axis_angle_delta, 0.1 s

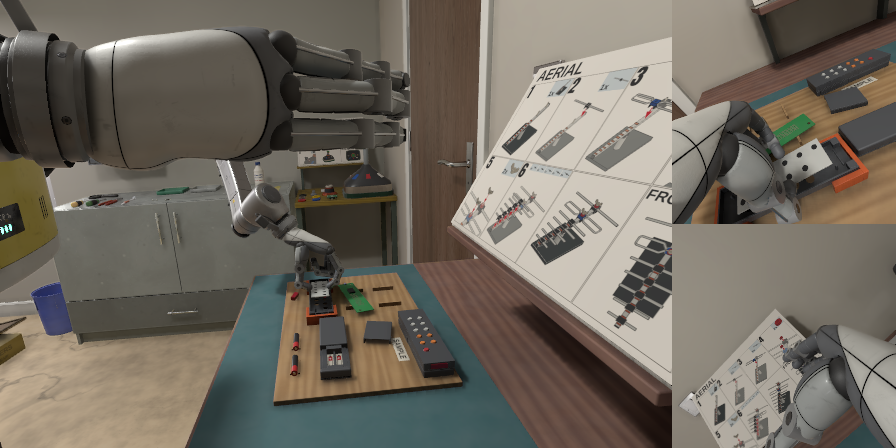R 504 -326 425, 67 73 -14, 74 -68 1, 104, tips 9 -10 133, 25 112 135, 7 113 135, -11 113 131. L 575 176 49, -2 -27 -96, -99 16 -2, 17, tips 16 -28 122, 17 -74 124, 6 -47 73, -11 -44 65. Base. Camera 448 -627 410, 21 95 -25, 97 -23 -6

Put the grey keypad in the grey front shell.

right position: 0.0 0.0 0.0; rotation: -0.31 -0.95 0.08 0.1
left position: 0.0 0.1 -0.4; rotation: 1.00 0.04 0.00 0.5; gripper: 0.2; thumb: 0.0 -0.5 -0.1; index: 0.1 0.4 -0.2; middle: 0.0 0.0 0.0; ring: 0.0 0.0 0.0
base: 0.0 0.0 0.0
